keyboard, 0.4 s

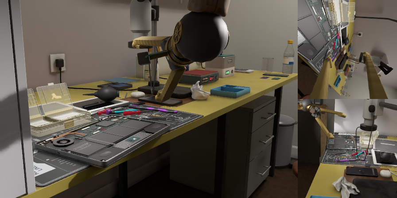R 7 107 864, -28 31 91, -40 -90 18, 140. Camera 274, 0 22 98, 100 0 0

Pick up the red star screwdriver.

> a6 f22 w21 k2 e6 j11 x44
